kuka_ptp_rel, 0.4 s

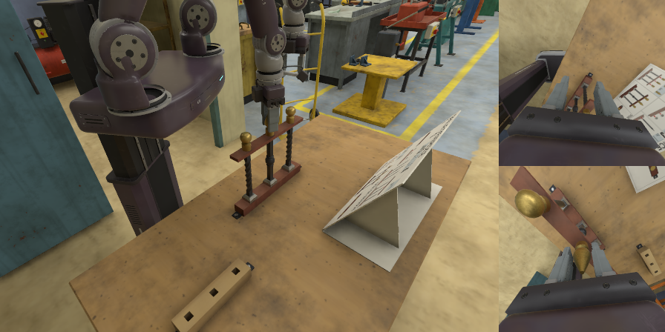R joints -43 23 30 109 -1 17 -166, 298 35 252, 1 0 -100, 51 -86 0, 37. L joints 19 9 29 120 1 23 -120, 330 283 314, 0 -1 -100, 98 -18 0, 48. Torso joints 889. Base. Camera 418 -660 629, -21 77 -60, 97 23 -5

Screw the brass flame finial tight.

R: PTP_REL {A1 -0.09, A2 -0.16, A3 0.09, A4 0.15, A5 -0.26, A6 -0.15, A7 2.04}
R: GRIP(0.2)
